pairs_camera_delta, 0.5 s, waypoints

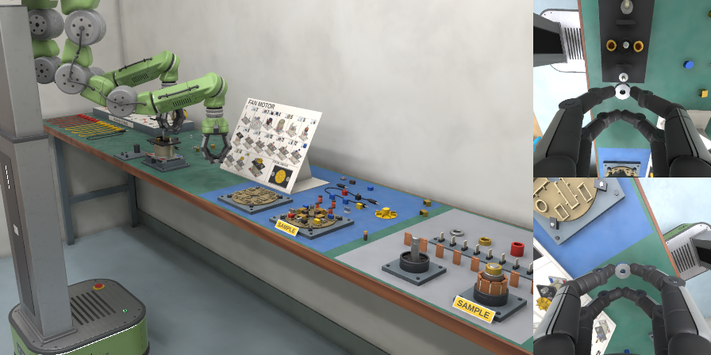R -176 -67 1968, 1 95 30, -99 5 -14, 17, tips 18 -15 147, 18 17 147, -18 6 143, -18 -6 143. L -367 -191 2178, 1 95 31, 77 -20 60, 16, tips 18 16 146, 18 -16 145, -18 -7 143, -18 5 142. Base. Camera 641, -2 -95 -30

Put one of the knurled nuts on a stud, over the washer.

R: position x=-1 y=+1 z=-1 rotation rx=-0.4 ry=+0.0 rz=-0.1 grip=-15 thumb thumb_x=+0 thumb_y=+12 thumb_z=-5 index index_x=+1 index_y=-18 index_z=-6 middle middle_x=+0 middle_y=-6 middle_z=-3 ring ring_x=+0 ring_y=+6 ring_z=-3 | L: position x=+0 y=+0 z=+1 rotation rx=-0.1 ry=+0.0 rz=-0.2 grip=-14 thumb thumb_x=+0 thumb_y=-10 thumb_z=-4 index index_x=+0 index_y=+16 index_z=-7 middle middle_x=+0 middle_y=+4 middle_z=-2 ring ring_x=+0 ring_y=-5 ring_z=-2 | base forward=+0 left=+0 turn_left=+0.0
